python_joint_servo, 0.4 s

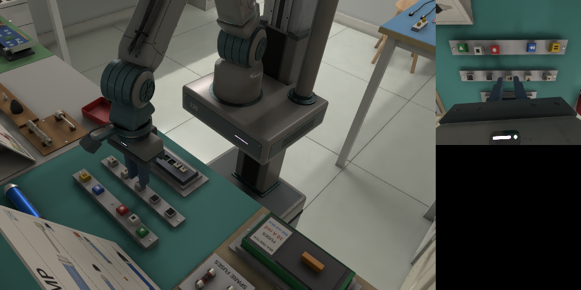R joints -15 25 4 107 -2 48 12, 517 147 47, 0 0 -100, 13 -99 0, 22. Torso joints 414. Camera 783 598 610, -55 -49 -67, -71 70 7
arm.servo_j([-0.262, 0.430, 0.062, 1.867, -0.036, 0.843, 0.212])
arm.gripper.move(0.022)
torso.move(0.414)

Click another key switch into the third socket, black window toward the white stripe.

arm.servo_j([-0.263, 0.433, 0.061, 1.871, -0.036, 0.837, 0.215])
